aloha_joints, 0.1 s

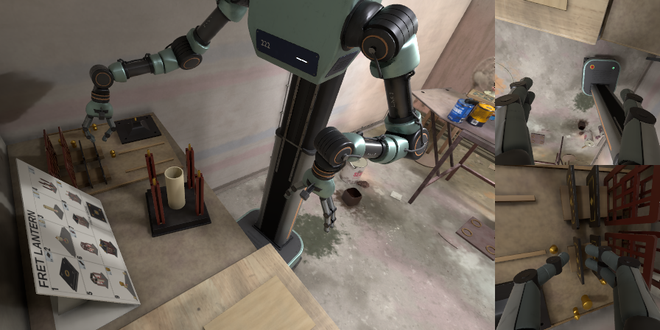R joints 14 35 66 42 -68 1, 538 -492 968, 31 7 -95, 92 -29 28, 23, tips 0 -21 146, 12 19 146, -12 19 146. L joints -26 26 137 25 -107 110, 269 286 1055, 0 0 -100, 0 -100 0, 126, tips 0 75 145, 12 -74 147, -12 -74 147. Torso joints 945. Base. Camera 804 472 1669, -58 -47 -67, -70 71 11
[-0.446, 0.461, 2.392, 0.433, -1.874, 1.916, 1.00, 0.000, 0.075, 0.145, 0.012, -0.074, 0.147, -0.012, -0.074, 0.147, 0.252, 0.604, 1.152, 0.736, -1.186, 0.013, 0.18, 0.000, -0.021, 0.146, 0.012, 0.019, 0.146, -0.012, 0.019, 0.146, 0.945, 0.000, 0.000, 0.000]

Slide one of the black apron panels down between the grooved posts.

[-0.447, 0.463, 2.393, 0.435, -1.873, 1.918, 1.00, 0.000, 0.075, 0.145, 0.012, -0.074, 0.147, -0.012, -0.074, 0.147, 0.322, 0.570, 1.020, 0.582, -1.118, -0.037, 0.18, 0.000, -0.021, 0.145, 0.012, 0.019, 0.146, -0.012, 0.020, 0.146, 0.945, 0.000, 0.000, 0.000]
